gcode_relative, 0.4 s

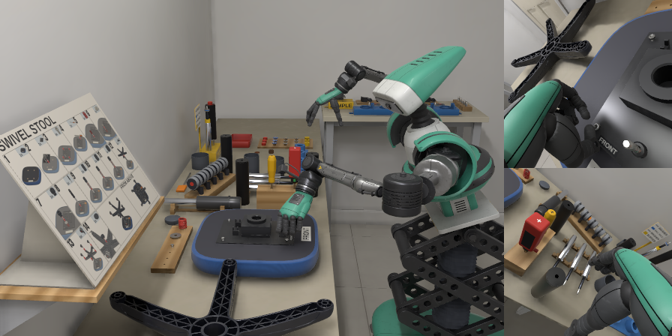R 426 -265 284, 0 0 -100, 100 0 0, 96, tips 15 -12 123, 21 106 124, 4 106 125, -13 107 122, -28 104 102. L 548 302 82, 6 2 -100, -51 -86 -5, 3, tips 18 -32 106, 19 -57 107, 6 -44 69, -10 -41 62, -21 -40 56. Base. Camera 498 1718 777, 10 -94 -32, -99 -10 -2

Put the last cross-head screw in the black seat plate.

T2 G91 G1 X58.6 Y14.1 Z41.2 A-0.1 B1.1 C-4.4 S10.9
T2 M100 (thumb) -0.4 2.3 -0.1
T2 M100 (index) -0.5 -5.2 -0.1
T2 M100 (middle) 0.1 0.0 3.2
T2 M100 (ring) 0.1 0.5 2.0
T2 M100 (little) -0.3 0.1 1.5
